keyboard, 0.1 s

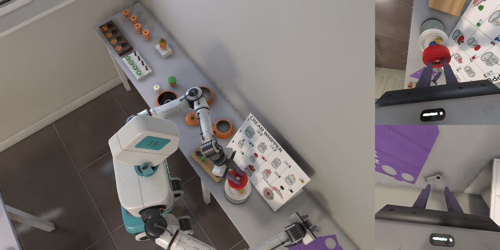R 455 1592 272, 52 80 31, -51 -1 86, 46. L 123 1440 452, 49 84 -23, 42 0 91, 33. Base. Camera 2479, -7 89 46, 100 8 0

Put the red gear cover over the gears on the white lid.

L> f1 s2 x6
